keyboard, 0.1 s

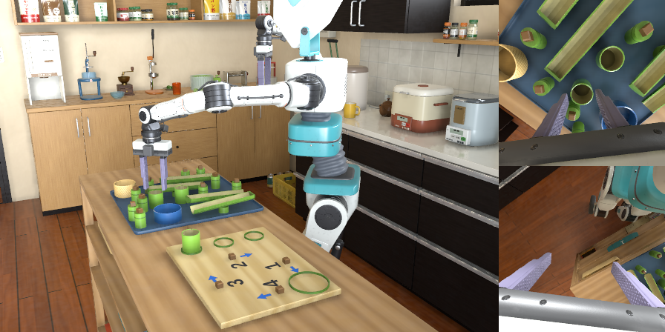R 64 282 2174, 0 100 0, -24 0 -97, 128. L -343 572 1649, 0 100 0, 97 0 -23, 58. Base. Camera 656, 0 29 96, 100 1 0

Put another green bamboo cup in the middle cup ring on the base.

L> f14
